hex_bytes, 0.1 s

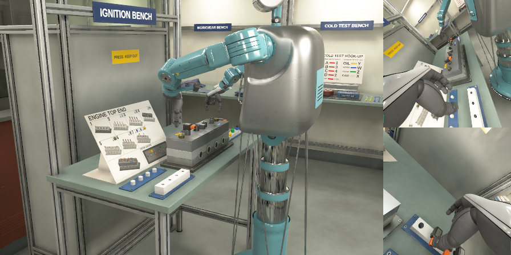R 123 403 1995, 0 100 0, -88 0 48, 43, tips 15 7 125, 15 87 126, 6 43 74. L -55 307 1274, 0 100 0, 3 0 -100, 32, tips 16 -23 124, 24 -70 125, 6 -70 125. Base. Camera 572, 0 25 97, 100 0 0

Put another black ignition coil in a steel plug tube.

7848198BA8008008008D8800800800800800800800800800800800800800800800AA7800800800800800800800800800800800800
